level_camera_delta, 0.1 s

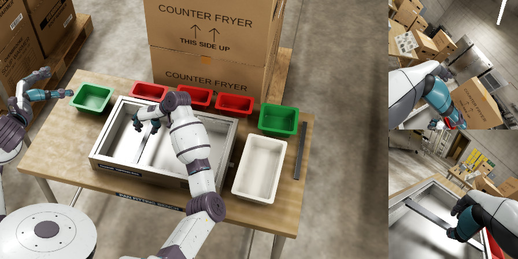R -228 1545 1223, -11 99 6, -96 -12 25, 39, tips 22 34 154, 30 92 155, 5 93 154. L -453 1027 1007, 74 20 64, 66 -8 -75, 119, tips 21 13 152, 30 -130 154, 6 -130 154. Base. Camera 1678, -1 78 62, 100 2 0

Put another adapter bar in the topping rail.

R500470500500500500519t500488499i500508500m500508500 L500500500 B500500500
